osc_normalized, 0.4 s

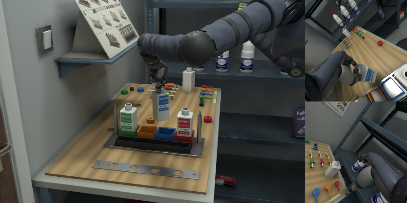R 539 -200 268, 41 -11 -91, 88 -23 42, 96, tips 15 -12 123, 21 106 124, 4 106 125, -13 107 122, -28 104 102. L 462 316 200, 0 1 -100, -35 93 0, 13, tips 15 -26 124, 16 -62 125, 7 -45 63, -10 -42 56, -22 -42 51. Base. Camera -342 1260 610, 63 -70 -35, -75 -67 -1

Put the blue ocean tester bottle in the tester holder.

[0.000, 0.000, 0.000, 0.000, 0.000, 0.000, -1.00, 0.000, 0.000, 0.000, 0.000, 0.000, 0.000, 0.000, 0.000, 0.000, 0.000, 0.000, 0.000, 0.000, 0.000, 0.000, -0.249, 0.193, 0.033, 0.000, 0.001, -0.449, 1.00, 0.000, 0.000, 0.000, 0.000, 0.000, 0.000, 0.000, 0.000, 0.000, 0.000, 0.000, 0.000, 0.000, 0.000, 0.000, 0.000, 0.000, 0.000]
